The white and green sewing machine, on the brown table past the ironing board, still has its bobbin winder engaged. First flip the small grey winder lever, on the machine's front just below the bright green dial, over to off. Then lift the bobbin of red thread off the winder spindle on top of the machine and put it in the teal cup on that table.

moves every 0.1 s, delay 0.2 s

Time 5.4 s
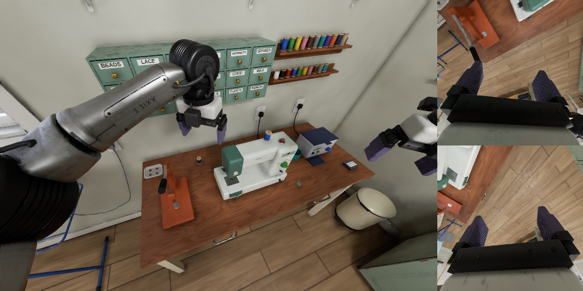C545 R604569300497600506593505465094e648531228 L490568324503600503594499466094e434545267

hold
B500497501
B500489504
B500479508
B500468513
B500458516
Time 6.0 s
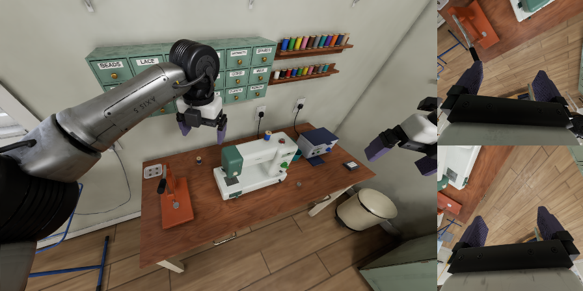C545 R604569300497600506593505465094e647531227 L489568324502600503594499466094e433545267

B500449520
B499442522
B497436524
B495433526
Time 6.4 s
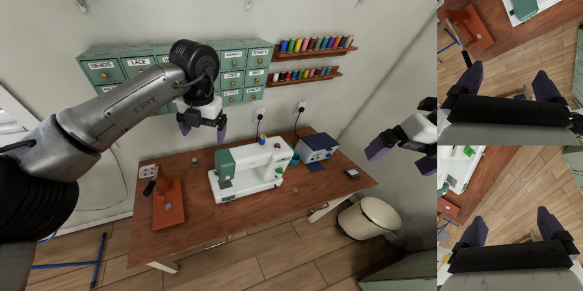C545 R604569300497600506593505465094e648531228 L490568324503600503594499466094e434545267

B495431527
B494431527
B492433526
B491437524
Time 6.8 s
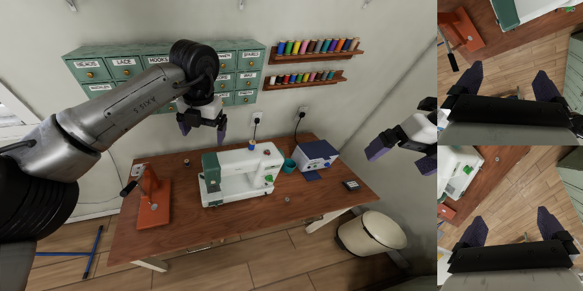C545 R604569300497600506593505465094e644531226 L490568324503600503594499466094e431545266

B491443522
B491450520
B492458517
B494467513
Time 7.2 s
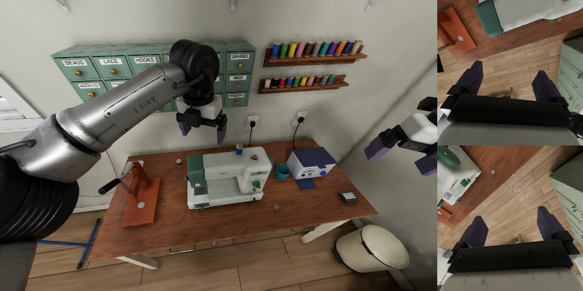C545 R604569300498600506593504465094e645531227 L490568324503600503594498466094e431545267

B495477509
B497488505
hold
hold
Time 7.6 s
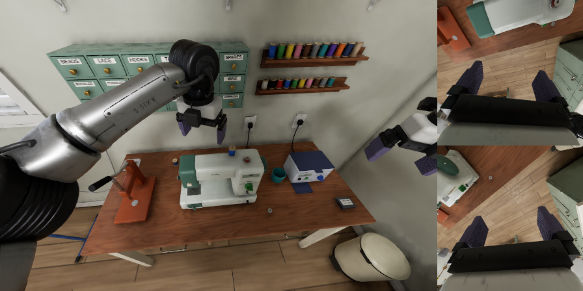C545 R604569300498600506593505465094e647531228 L490568324503600503594499466094e433545267

hold
hold
hold
R514505503504503501460
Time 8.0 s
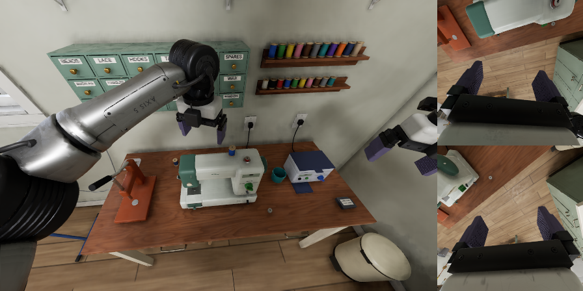C545 R604569300497600506593505465094e648531228 L490568324503600503594499466094e434545267

R529512506507507501460
R541520509510511502460e508512473
R546527511513513503460e506510470
R543537511514513504460e506512471
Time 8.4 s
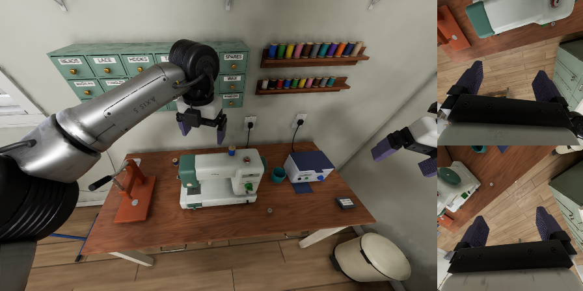C545 R610571301497599511592507461090e650534224 L490568324503600503594499466094e434545267

R534547511514513504460e505512478
R517554510514514505460
R498557508515514506460
R481556506515513506460
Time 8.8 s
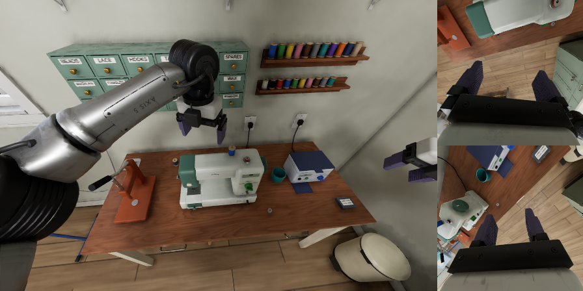C545 R628589307495594533580523445049e652539213 L490568324503600503594499466094e434545267

R470552504514512507464
R462547503514512508500e507522516
R457542503514511509500e510535519
R453539503514511510500e510544524
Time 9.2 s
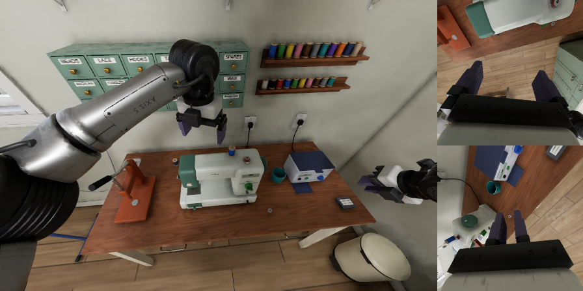C545 R622609309495586550568540438018e653543214 L490568324503600503594499466094e434545267

R451537503514511510500e507546532
R449534504514510511500e502546540
R448531504514510511500e496540551
R447529504514510512500
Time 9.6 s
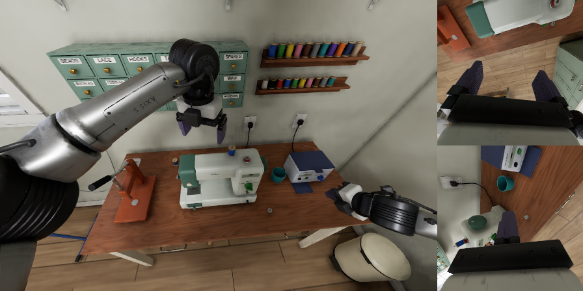C545 R600628310494572569549563439000e657560224 L490568324503600503594499466094e434545267

R446528504515509513500
R445526505515508513500
R444525505514507513500
R444523505513507513500
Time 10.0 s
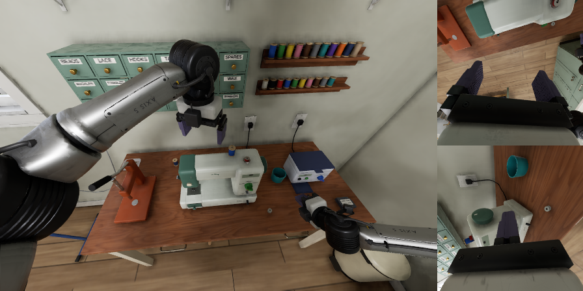C545 R578641312493554584529581449000e653577249 L490568324502600503594499466094e434545267

R445521506513506513500
R449518506511504511500e452544539
R454515506507503508500
R463511506504502504500
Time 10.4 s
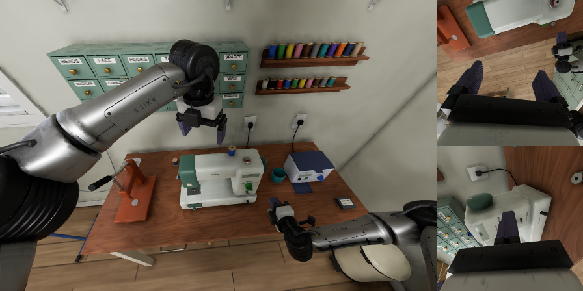C545 R554650315493536593508593465000e635598273 L490568324502600503594499466094e434545267

R470508504
R479505503
R487503503
R494502502
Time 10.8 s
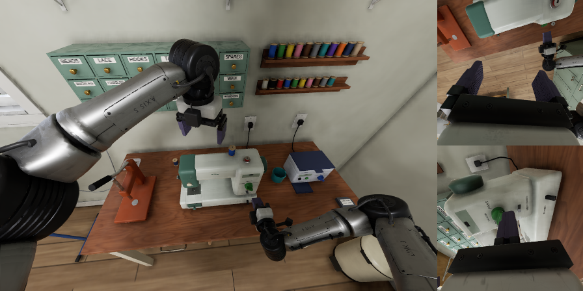C545 R541654317493530595502595470000e619610283 L490568324502600503594499466094e434545267

hold
R499500500
hold
hold
hold
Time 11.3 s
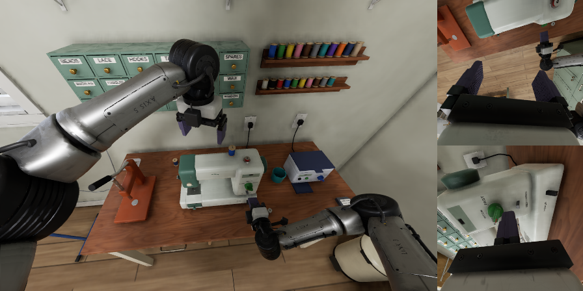C545 R537655318493531595502595470000e616612285 L490568324503600503594499466094e434545267

R496505512499499500500
R493510523
R493508527
R496505522e494496506
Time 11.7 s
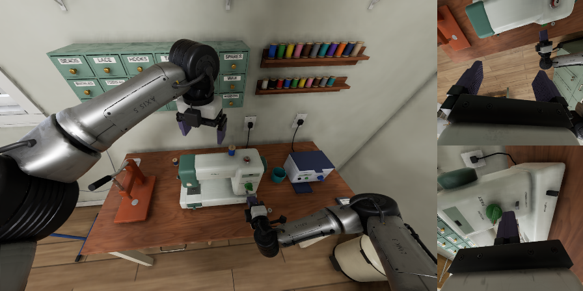C545 R536657321492531595503595469000e615612285 L490568324503600503594499466094e434545267

R499504516
R499504510
R499506505
R500508502
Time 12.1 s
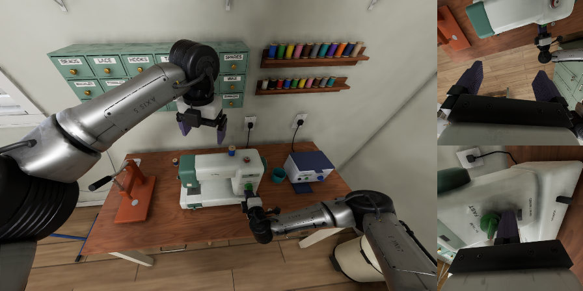C545 R534659330492531595503595469000e613612287 L490568324503600503594499466094e434545267

R500508500
R500508499
R500507498
R500504497
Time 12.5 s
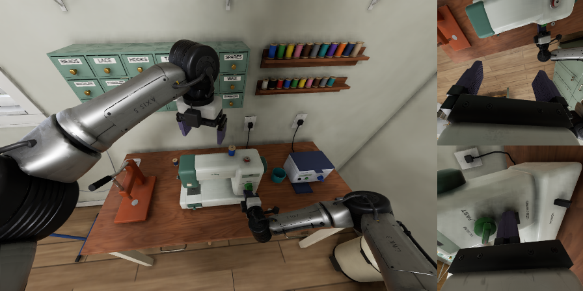C545 R534662330492531595502595469000e612613287 L490568324503600503594499466094e434545267

R501498490
R502494482
R502489478
R502486478e504497499
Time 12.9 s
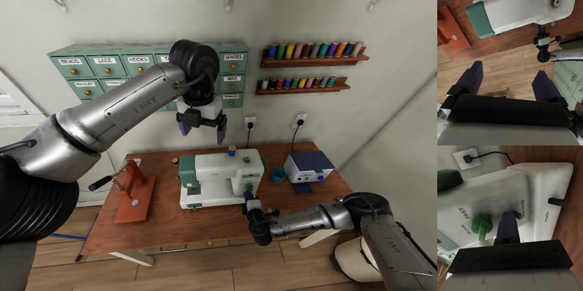C545 R534662327492531595503595469000e612614287 L490568324503600503594499466094e434545267

R500488484
R498492490
R497496496
hold
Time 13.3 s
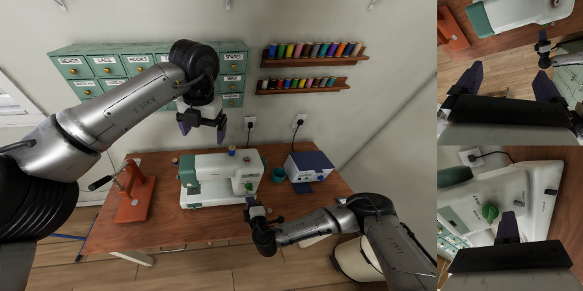C545 R535657319492532595503595469000e614613286 L490568324503600503594499466094e434545267

hold
hold
R500488494498496491540
R500477489496492483540
R501471489495490479540
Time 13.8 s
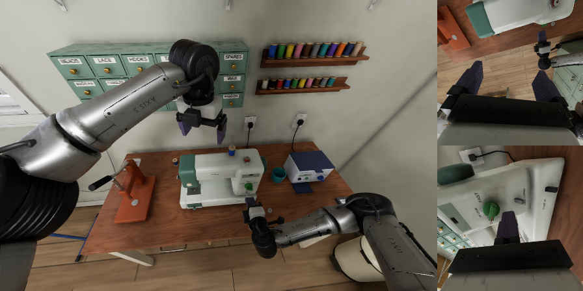C545 R534657319492531595503595469000e613613286 L490568324503600503594499466094e434545267

R500470492495490479540
R499469495495489479532e503471510
R499468497495489479500
R499468500495488479500
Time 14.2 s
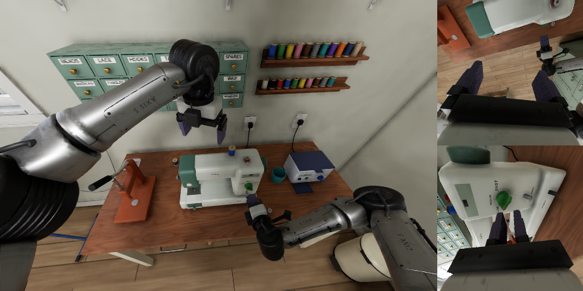C545 R534647315490539592528589465016e616605288 L490568324503600503594499466094e434545267

R499469502495487480500
R498469505495487481500
R498469508495487481500
R498471512495486481500
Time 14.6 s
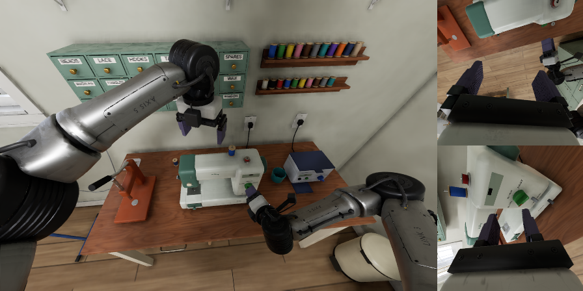C545 R534632314488550586563570468044e617592292 L490568324503600503594499466094e434545267

R498473515495485481500
R498474518496484482500
R498476521496484482500
R498480524496484482500
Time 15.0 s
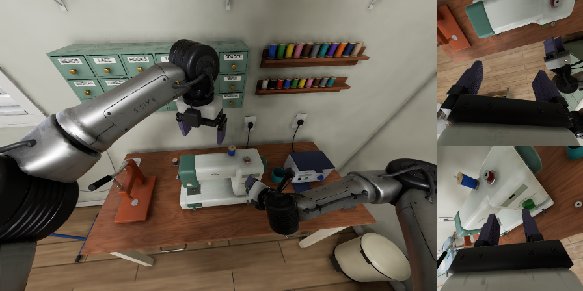C545 R533620318487560579585547478044e619580292 L490568324503600503594499466094e434545267

R497484527496483483500e499478500
R497489529496482484500e496481501
R497494531496482484500
R496501531496483485500
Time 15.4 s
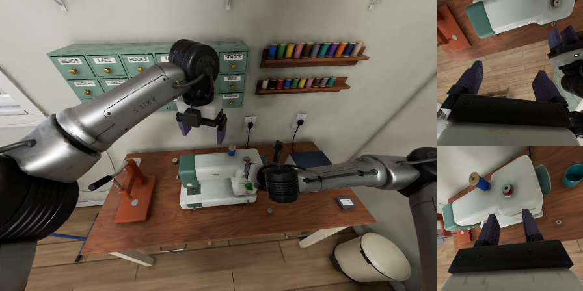C545 R532611328485568571597523499044e620570292 L490568324503600503594499466094e434545267

R496507530497484487500
R496512527498490492500
R497515523
R497514515500499500500
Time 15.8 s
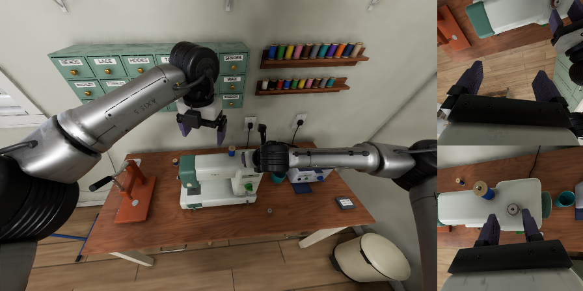C545 R531612340484575564598504520044e617566294 L490569324503600503594499466094e433545267

R498510509
R499506504
hold
hold
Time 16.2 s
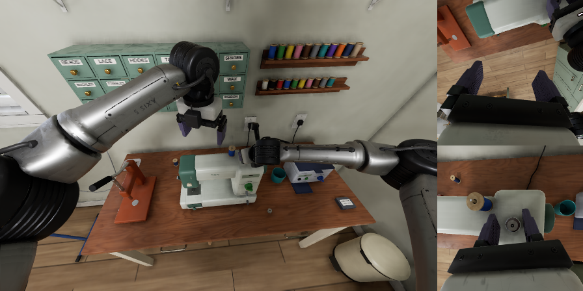C545 R529617349483577562597500526044e614568296 L490569324503600503594499466094e433545267

R500500500
hold
hold
R501500500
R502501500
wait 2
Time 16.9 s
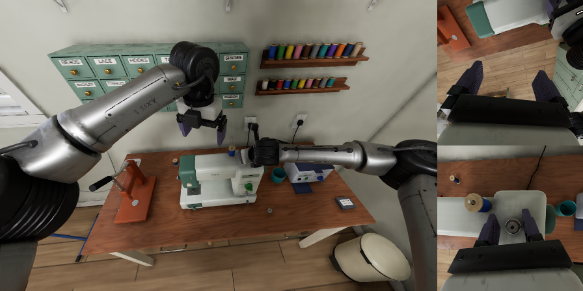C545 R529618349483577562597500526044e614569296 L490569324503600503594499466094e433545267

hold
R500500500500500500460
R500500500500500500460
R500500500500500500460
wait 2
R500500500500500500466
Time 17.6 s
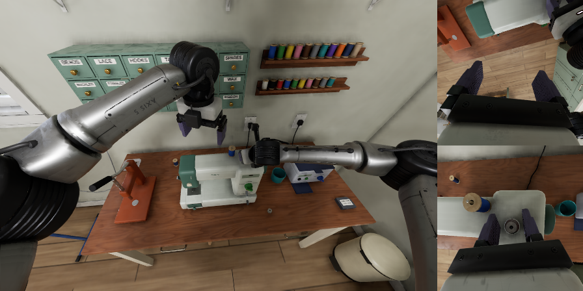C545 R530618349483577562597500526039e614569296 L490569324503600503594499466094e433545267

hold
hold
R500498500
R500494500
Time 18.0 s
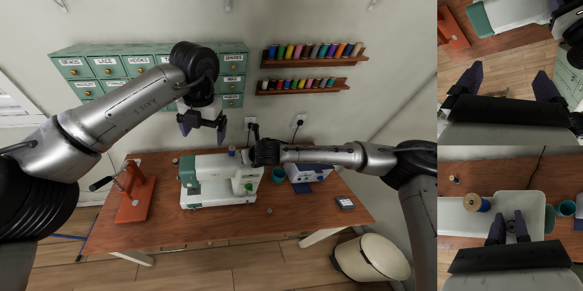C545 R530618349483577562597500526019e614569296 L490569324503600503594499466094e433545267

R500490500
R500487501
R508485503
R521484508
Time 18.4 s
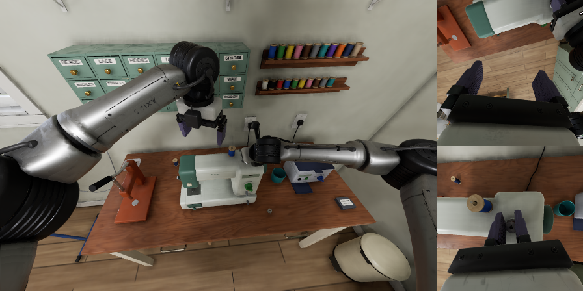C545 R529615349483577562597500526019e614568296 L490569324503600503594499466094e433545267

R536487514
R547495519
R553506520497501500500e527502478
R555514520493502499500
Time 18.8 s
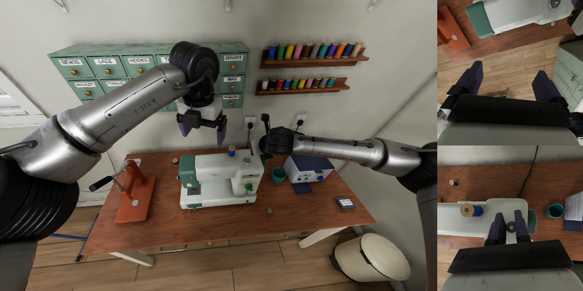C545 R538610352483577562597500526019e620566292 L490569324503600503594499466094e433545267

R553520519488503499500
R550527517485505499500
R546534515483505498500
R542541513482505497500
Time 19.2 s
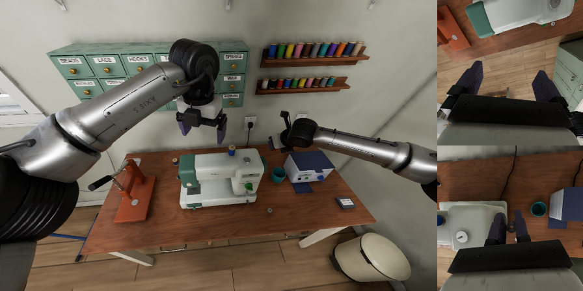C545 R563615361486584552597502523019e630567284 L490568324503600503594499466094e434545267

R537546511483505497500
R531550509483506497500e484512514
R526553506483506497500e480513517
R519553504484505497500e475517520
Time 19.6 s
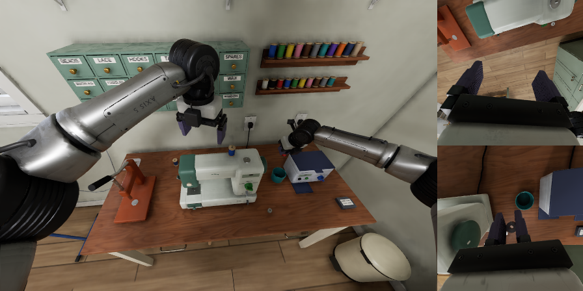C545 R578631366491594533599504516019e628571285 L490568324503600503594499466094e434545266

R514552502485505496500
R509547500487505496500
R505540500490503497500
R503532500
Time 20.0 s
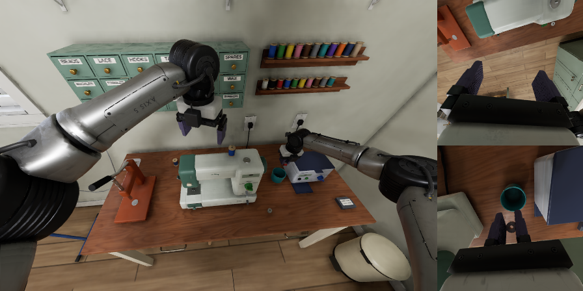C545 R587653368497600509600502507019e618579293 L490568324503600503594499466094e434545267

R501524500499501499500
R501516500
R500509500500500500500
R500504501
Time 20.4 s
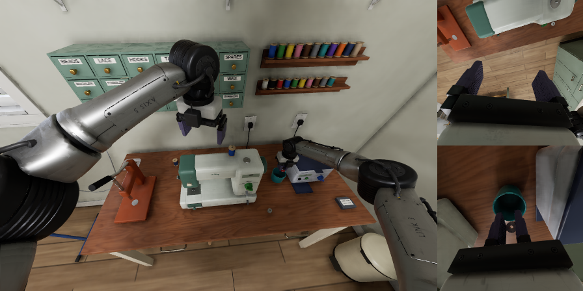C545 R589668368500600500600500504019e610587297 L490568324502600503594499466094e434545267

hold
hold
hold
R499509498
R499518497
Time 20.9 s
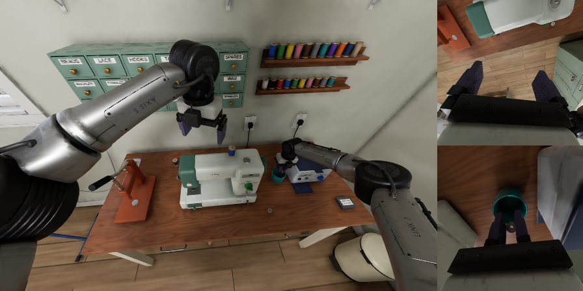C545 R589670368500600500600500504019e609589297 L490568324503600503594499466094e434545267

R498524497e491511503
R499525499
R500523500
R500521499
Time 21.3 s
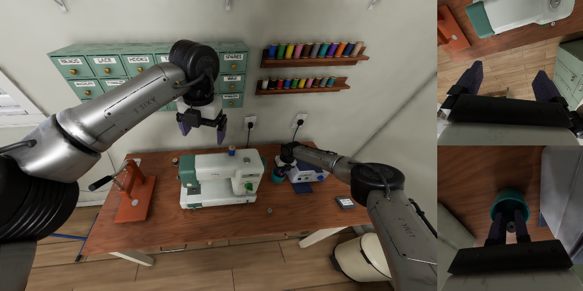C545 R588676367500600500600500504019e607592298 L490568324503600503594499466094e434545267

R500516500
R500512500
hold
R500502500
